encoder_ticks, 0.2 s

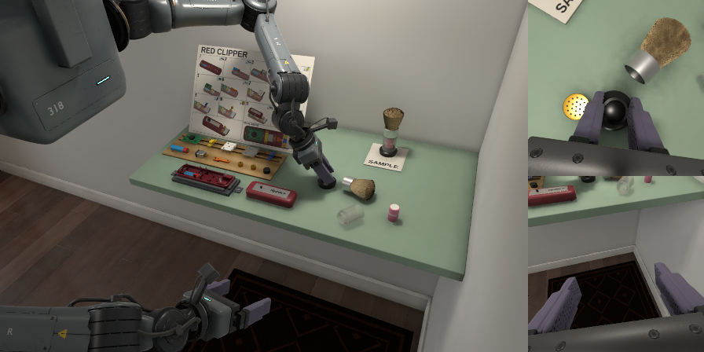R joints 41 51 -61 90 -41 17 -151, 517 -136 64, 21 82 -53, 98 -15 14, 94. L joints 79 53 -108 103 -50 -40 -28, 536 325 35, 48 18 -86, 35 -94 0, 31. Torso joints 544. Camera 802 -512 732, -39 68 -62, 90 44 -8
2512,2624,1357,3078,1585,2236,327,94,2943,2654,819,3218,1475,1590,1728,31,544

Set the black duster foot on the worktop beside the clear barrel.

2511,2623,1357,3076,1585,2237,326,94,2958,2651,813,3224,1464,1595,1738,27,545
